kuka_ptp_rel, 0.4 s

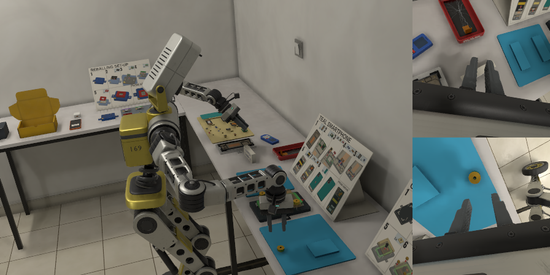R joints 54 77 -58 98 -98 87 117, 403 -431 867, 0 1 -100, -99 14 0, 36. L joints 17 91 -26 132 -111 39 22, 425 277 948, 63 -33 -70, -47 -88 0, 14. Torso joints 380. Base. Camera 119 -1704 1835, 5 91 -42, 99 -10 -10

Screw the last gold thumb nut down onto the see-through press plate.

R: PTP_REL {A1 -1.46, A2 0.22, A3 -0.58, A4 -2.49, A5 -0.20, A6 -2.37, A7 -2.55}
L: PTP_REL {A1 0.00, A2 0.04, A3 -0.01, A4 0.03, A5 -0.03, A6 -0.03, A7 0.05}
